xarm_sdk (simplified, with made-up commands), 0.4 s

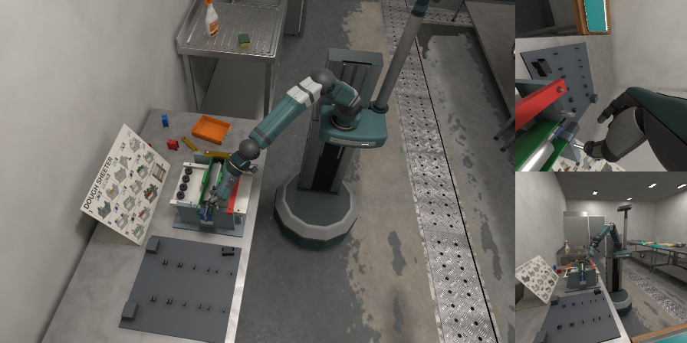R 607 -510 237, 0 -67 -74, 100 0 -1, 23, tips 15 21 124, 15 73 126, 6 44 75. Base. Camera 1248 -271 1305, -59 -6 -80, -13 99 2
arm.set_servo_cartesian([607.4, -510.4, 237.4, -179.6, 42.3, 90.6])
arm.set_gripper_position(202)
arm.move_thumb(15.0, 20.7, 124.1)
arm.move_index(14.9, 73.4, 125.5)
arm.move_middle(6.3, 43.5, 74.7)
base.move(0.0, 0.0, 0.0)

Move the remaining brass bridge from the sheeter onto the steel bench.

arm.set_servo_cartesian([604.8, -509.1, 239.6, -179.8, 42.4, 90.4])
arm.move_thumb(15.1, 20.5, 124.1)
arm.move_index(14.7, 73.5, 125.5)
arm.move_middle(6.2, 43.6, 74.8)
base.move(-82.2, -4.1, 5.9)
